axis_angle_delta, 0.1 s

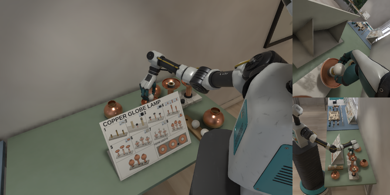R 473 -463 155, 0 0 -100, 35 94 0, 40, tips 15 16 125, 24 71 126, 7 71 126, -10 40 66, -21 39 60. Base. Camera 159 333 857, 30 -71 -64, -93 -35 -5

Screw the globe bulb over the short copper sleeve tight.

position: -0.2 -0.1 0.0; rotation: -0.02 0.00 -1.00 18.9; gripper: 2.3; thumb: 0.2 2.1 -0.5; index: -0.1 -0.7 -0.3; middle: -0.1 -0.7 -0.4; ring: 0.0 0.0 -0.3; little: 0.0 0.0 -0.2
base: 0.0 0.0 0.0
